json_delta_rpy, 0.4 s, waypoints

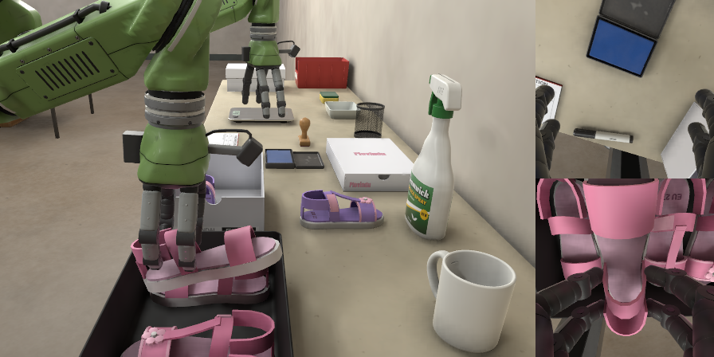R 513 -289 118, -6 0 -100, 0 -100 0, 35, tips 18 -26 146, 18 25 145, -18 25 146, -18 -24 145. L 619 306 151, 0 0 -100, 34 -94 0, 126, tips 18 74 147, 18 -74 147, -18 -74 147, -18 74 147. Camera 605 -733 384, 3 93 -38, 100 -2 1

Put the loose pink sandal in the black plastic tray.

{"right": {"position": {"x": -1.2, "y": 3.8, "z": -13.7}, "rotation": {"roll": 0.4, "pitch": 1.3, "yaw": -0.1}, "grip": 0.16, "thumb": {"thumb_x": 0.0, "thumb_y": 4.4, "thumb_z": -1.2}, "index": {"index_x": 0.0, "index_y": -7.1, "index_z": -2.3}, "middle": {"middle_x": 0.0, "middle_y": -8.4, "middle_z": -2.2}, "ring": {"ring_x": 0.0, "ring_y": 8.3, "ring_z": -2.0}}, "left": {"position": {"x": 0.1, "y": 0.1, "z": -0.1}, "rotation": {"roll": -0.1, "pitch": 0.0, "yaw": 0.0}}}
